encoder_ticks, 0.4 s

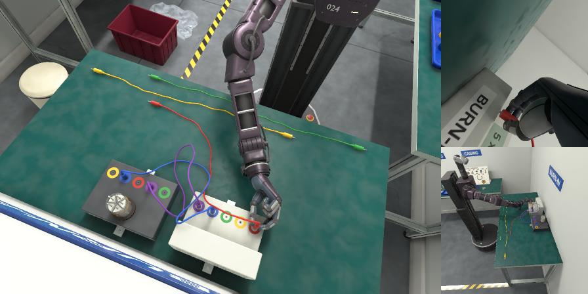R joints 73 22 -116 51 -71 -32 84, 743 -117 76, 97 -23 -8, 23 97 1, 7, tips 12 29 104, 19 49 105, 5 50 105, -8 36 47, -18 35 42. Torso joints 639. Base. Camera 877 -217 713, -44 -5 -90, -23 97 6
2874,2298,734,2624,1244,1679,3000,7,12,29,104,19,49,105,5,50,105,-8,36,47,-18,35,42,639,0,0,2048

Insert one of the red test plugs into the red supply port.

2872,2295,732,2613,1238,1708,3035,0,15,51,95,17,35,100,5,39,100,-9,36,47,-18,35,42,639,0,0,2048
